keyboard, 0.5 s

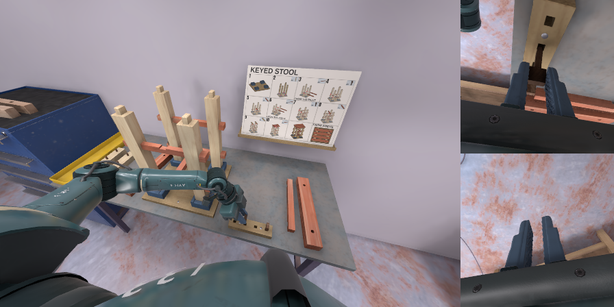R 458 281 -31, 1 100 0, 48 0 88, 14. L 49 551 281, 44 89 -11, 25 -1 97, 21. Base. Head 15 41. Camera 631, 0 65 76, 100 0 0

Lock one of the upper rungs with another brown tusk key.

L> a82 r38 s41 i2 q2 j3 x21
